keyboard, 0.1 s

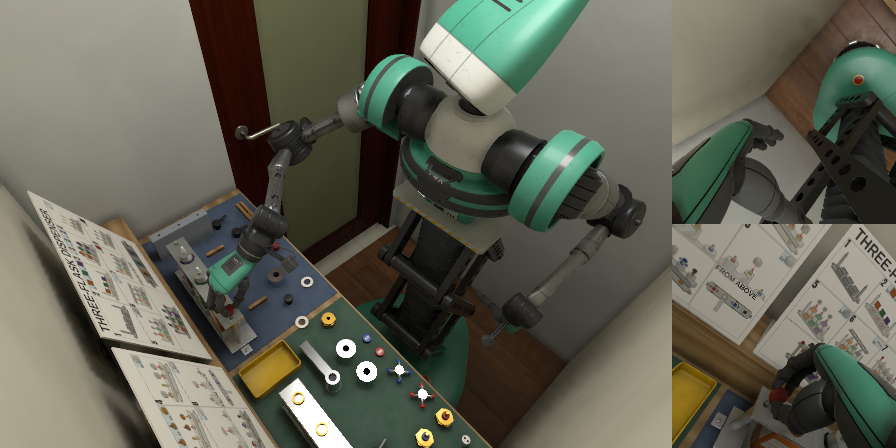R -238 822 469, -16 98 -14, -75 -21 -63, 11, tips 14 33 124, 24 59 125, 6 59 125, -10 42 56, -22 42 51. L 419 1012 574, -25 56 79, -63 -71 31, 96, tips 15 12 123, 21 -106 124, 4 -106 125, -13 -107 122, -28 -104 102. Base. Camera 1846, 0 76 66, 100 0 0

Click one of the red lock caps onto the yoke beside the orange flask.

R> d1 f2 w1 x11
